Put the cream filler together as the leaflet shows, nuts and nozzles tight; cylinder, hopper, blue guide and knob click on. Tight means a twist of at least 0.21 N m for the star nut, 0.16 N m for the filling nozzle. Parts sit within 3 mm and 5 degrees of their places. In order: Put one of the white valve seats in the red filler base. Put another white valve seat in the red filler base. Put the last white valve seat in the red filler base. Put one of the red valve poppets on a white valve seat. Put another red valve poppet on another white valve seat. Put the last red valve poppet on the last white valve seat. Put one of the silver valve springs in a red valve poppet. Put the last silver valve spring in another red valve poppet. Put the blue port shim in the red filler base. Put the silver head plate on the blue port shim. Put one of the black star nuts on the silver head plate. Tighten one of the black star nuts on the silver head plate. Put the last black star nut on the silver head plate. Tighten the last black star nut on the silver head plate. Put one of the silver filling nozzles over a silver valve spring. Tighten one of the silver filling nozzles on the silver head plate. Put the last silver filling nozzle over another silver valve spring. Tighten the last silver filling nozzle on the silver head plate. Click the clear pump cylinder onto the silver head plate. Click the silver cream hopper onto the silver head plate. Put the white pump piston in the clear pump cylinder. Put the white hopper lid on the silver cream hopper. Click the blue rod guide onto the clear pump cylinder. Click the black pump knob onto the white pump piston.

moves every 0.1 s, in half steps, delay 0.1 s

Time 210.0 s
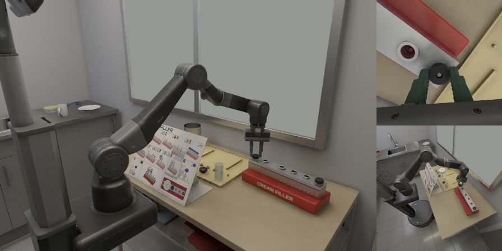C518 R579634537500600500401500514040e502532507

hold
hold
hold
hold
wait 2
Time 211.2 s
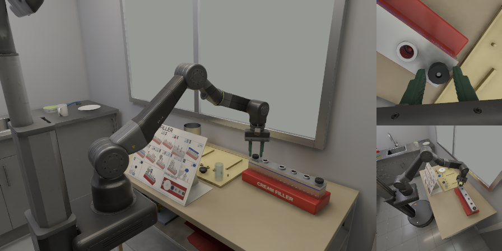C518 R578634537500600500401500515039e502532508

R493462502501498499500
R471452513501488499500
R444456527500476500500
R425472539499468499500
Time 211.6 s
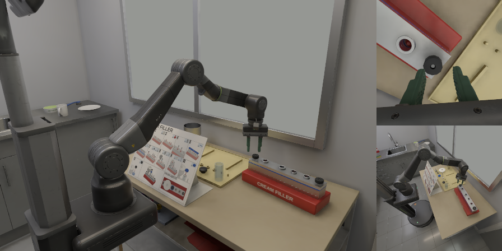C518 R573626540500600500400500506039e496526507

R415490543500464500500
R411502545500462500500
R412502543500460500500
R411502545499460501500
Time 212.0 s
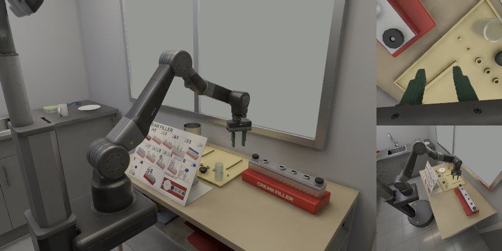C518 R554625550501600500402501478039e485518511

R412502543499462501503
R413504545500462500500
R412502543501462501500
R411502545501462501500
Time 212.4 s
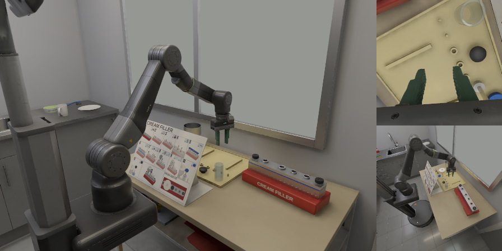C518 R536626560501600500413500452039e474514514

R411502545500462500500
R412504543500460500500
R412504543500460500500
R413502545501462501500
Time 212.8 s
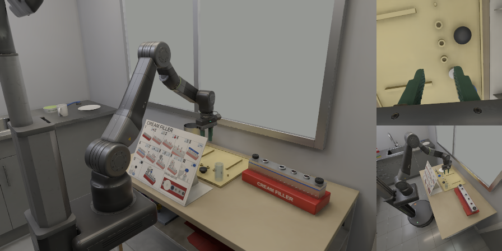C518 R517627570501600500430500428042e464512518

R412502543501462501500
R413502542500462500500
R412504543500462500503
R413504545501462501500
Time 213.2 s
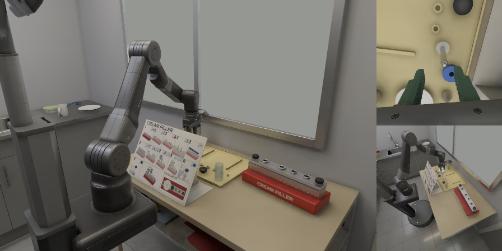C518 R498628579501600500453500412042e455511522

R412502543500462503500
R413502542499462501500
R415506543500462500500
R423526537501466501500
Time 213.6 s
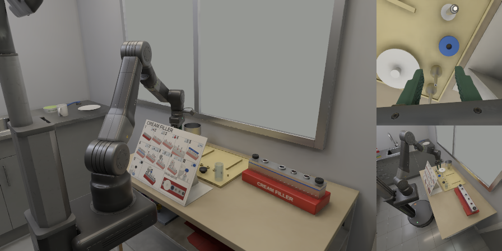C518 R480629589501600500480500402045e445512526

R436546530501472501500
R462548517500482500500
R485536505
R499518499
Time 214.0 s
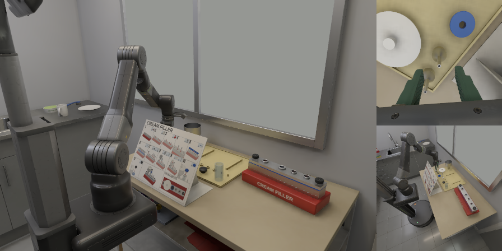C518 R471638594501600499494499400045e442516532

R500506497501500501500
hold
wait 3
R501498496
R504498496
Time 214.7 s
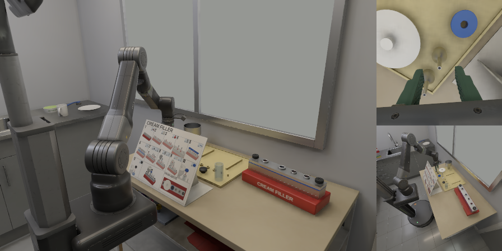C518 R471639594500600500494500400045e442517533

hold
hold
hold
R498510496
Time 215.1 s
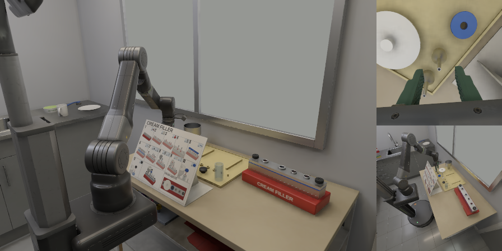C518 R471639594500600500494500400045e442517533

R497524497
R499536499
R499540499
R500544497
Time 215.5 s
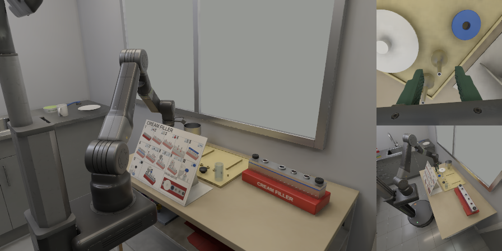C518 R471646594500600500494500400045e443520537

R500544497
R501546496
R501542496
R500536497
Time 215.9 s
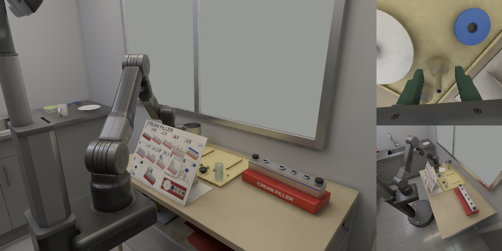C518 R471656594500600500494500400045e444526541

R500526497
R500512497
R500502497
hold
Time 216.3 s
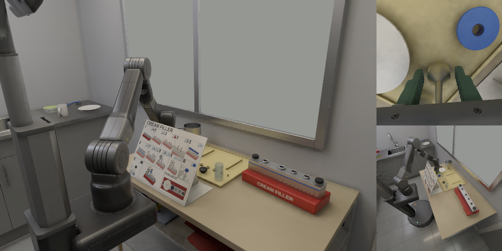C518 R471660594500600500494500400045e444528543

R500498497500500500460
R500498497500500500460
R500498497500500500460
hold
R500498497500500500490
R500498497500500500490
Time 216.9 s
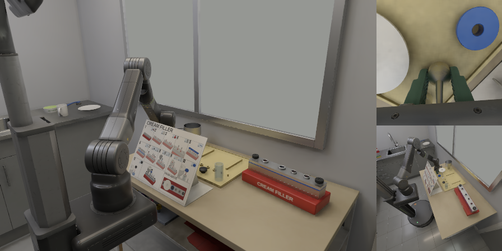C518 R471660594500600500494500400031e444528543

R500498497500500500490
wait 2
R499480499
R499458499
R500426497
R501402496
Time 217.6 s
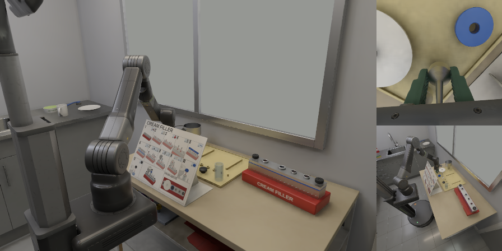C518 R471652594500600500494500400031e443523539

R506388494500496500500
R514388488500492500500
R535398475500480500500
R556414462500468500500
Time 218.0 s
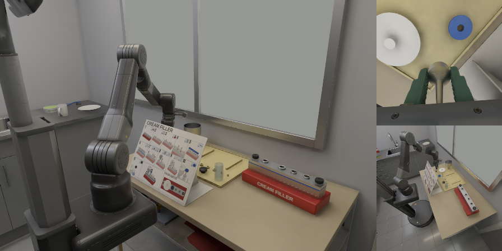C518 R475629591500600500502500400031e443511527

R575442447500458500500
R586468438500452500500
R595486435499448499500
R596496434499446499500
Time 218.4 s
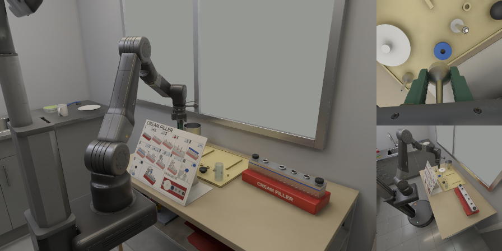C518 R492621579500600500536500407031e450507518

R594502433499444499500
R593502434500444500500
R593500434500446500500
R596500434499446499500
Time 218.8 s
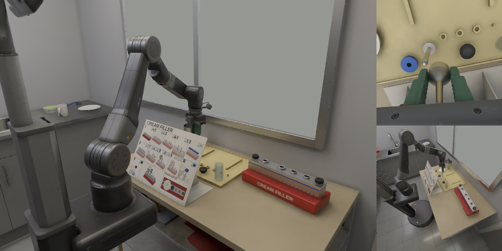C518 R513621565500600500570501428031e461507513

R595502433499446499500
R593502434499446499500
R593502434500444500500
R593502434500444500500
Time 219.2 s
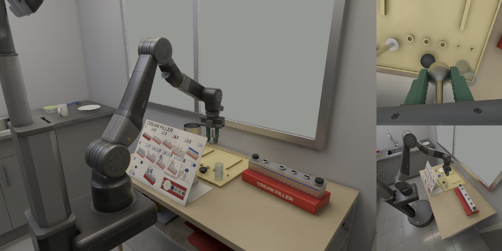C518 R533622551500600500592500462031e472509508

R595502435500446497500
R595502435500446497500
R593500434500446500500
R593500434500446500500
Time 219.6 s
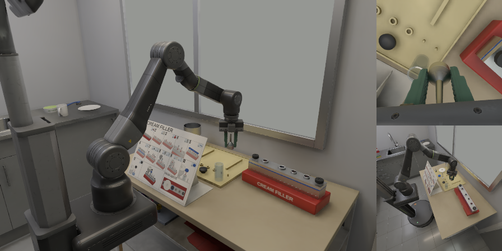C518 R554623538500600500600500501031e483514504

R592500435499444499500
R593502437499444499500
R593502437499446499500
R593502434501446499500
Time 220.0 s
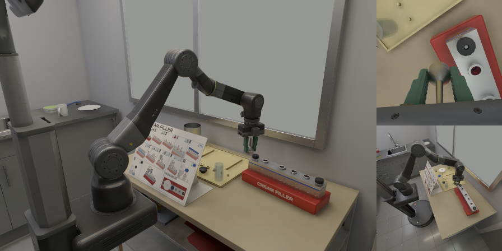C518 R574623524500600499591500541031e496521499

R592500435501446499500
R592500435501446499500
R593502437499446499500
R593502437499446499500
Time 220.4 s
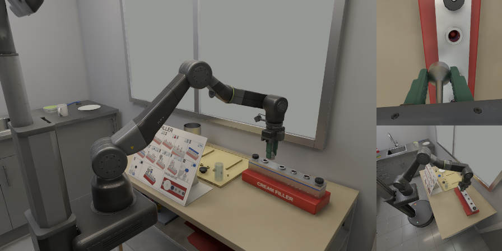C518 R594624510500600500568500573031e509532493

R583510441499450499500
R571518449501456499500
R543526469501472499500
R515528490
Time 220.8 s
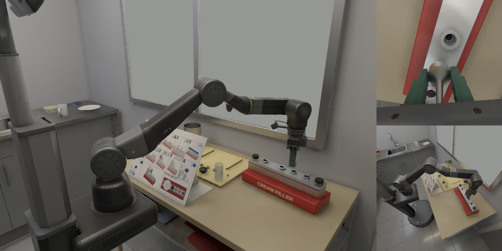C518 R610628499500600500542500591031e520547489

R500516500
hold
R496498499
hold
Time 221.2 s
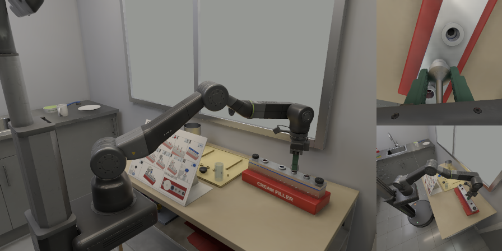C518 R610630499500600500542500591031e521548489

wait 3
R496496502
R494496503
hold
R496498502
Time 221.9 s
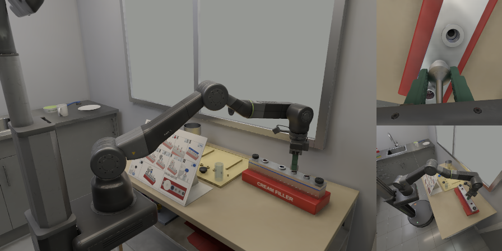C518 R610630500500600500542500591031e520548489

hold
hold
R497502500
R500508500
R500508500
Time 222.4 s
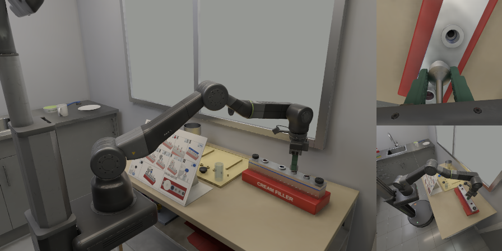C518 R610631500500600500542500591031e521548489

R497506500
hold
hold
R496500499
hold
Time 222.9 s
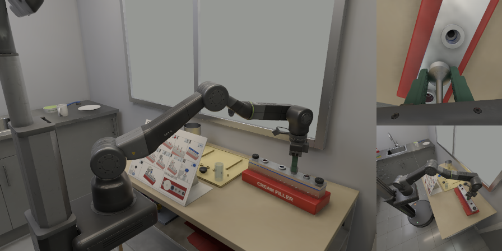C518 R610632500500600500542500591031e521548489

R499500499
hold
R500500500
R497496503
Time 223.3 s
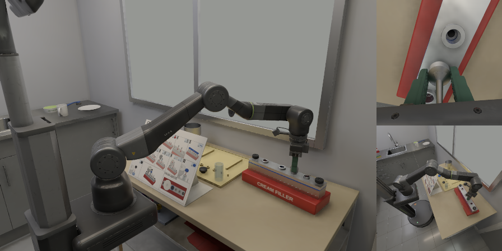C518 R610633500500600500542500591031e521549489

hold
R494498503
R494500500
R497500500
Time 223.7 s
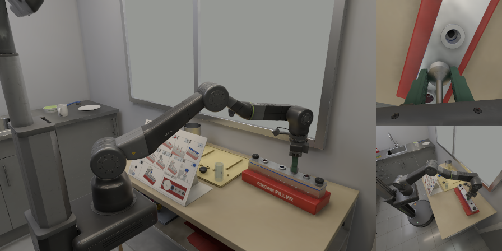C518 R610633500500600500542500591031e521549489

R497502500
hold
R497500500
hold
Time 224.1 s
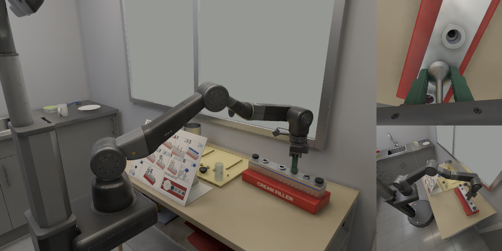C518 R610633500500600500542500591031e521549489

hold
R497500500500526500500
R497500500500556500500
R497500500500586500500
R497500500500608500500
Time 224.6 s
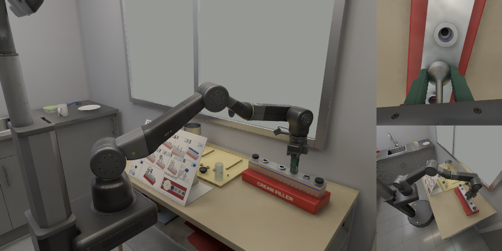C518 R610633500500600500572500570031e521549489

R497500500500618500500
R497500500500620500500
R497500500501620499500
R497500500501620499500
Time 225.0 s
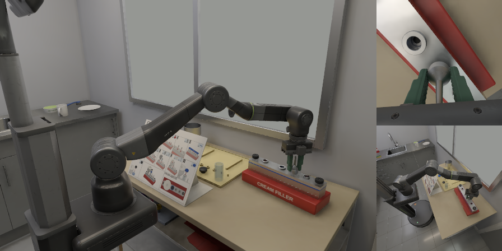C518 R610633500500600500599500490031e521549489

R497500500500620500500
R496500502500618500500
R496500502500618500500
R496500502500618500500
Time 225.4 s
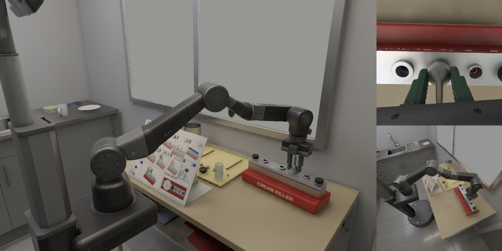C518 R610633500500600500556500417031e521549489

R496500502500618500500
R496500502500620500500
R496500502501620499500
R496500502501618499500
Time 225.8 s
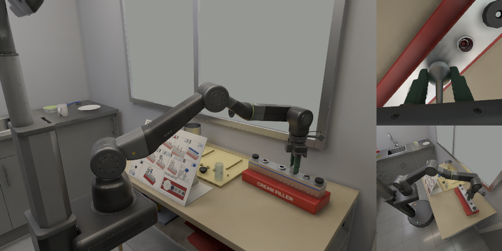C518 R610634500500600500471500404031e521549489

R496500502500618500500
R496500502500618500500
R496500502501618499500
R496500502501618499500
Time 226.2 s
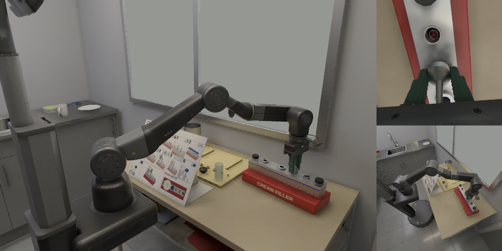C518 R610634499500600499408500460031e521549489

R496500502501618499500
R496500502501614499500
R496500502501592499500
R496500502501564499500
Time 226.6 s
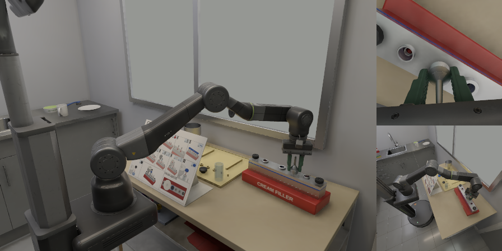C518 R610634499500600500407500538031e521549489

R497500503500534500500
R497500503500512500500
hold
hold
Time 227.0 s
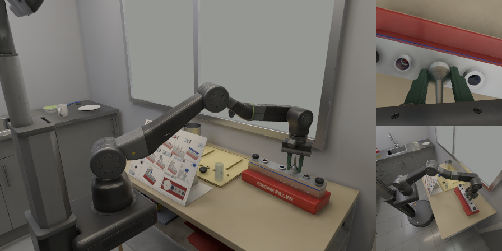C518 R610634499500600500415500552031e521550489

R496500502500500500510
R496500502500500500508
hold
hold
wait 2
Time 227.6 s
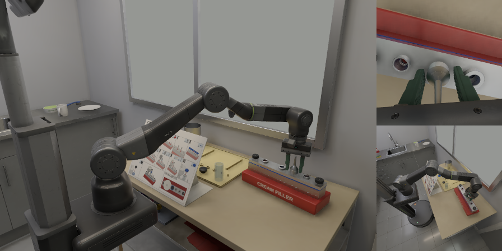C518 R610634500500600500415500552039e521550489

R499496499501484499500
R497496500501460499500
R497496500499430499500
R497498500499402499500
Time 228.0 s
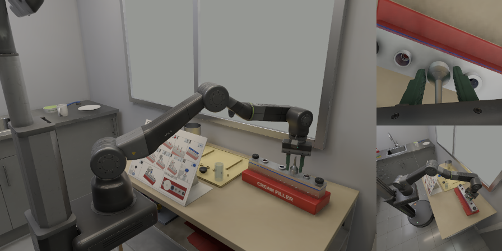C518 R610634500500600500403500526039e521549489

R497498500500388500500
R497498500499382501500
R497498500499382501500
R497498500500382500500
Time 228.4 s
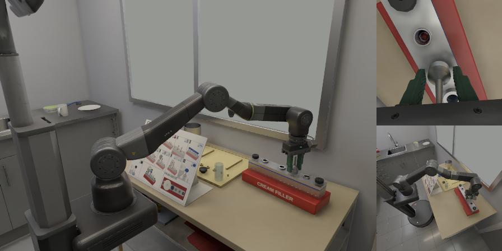C518 R610634500500600499417500444039e521549490

R497496500500382500500
R497496500500380500500
R497498500500380500500
R497498500500382500500
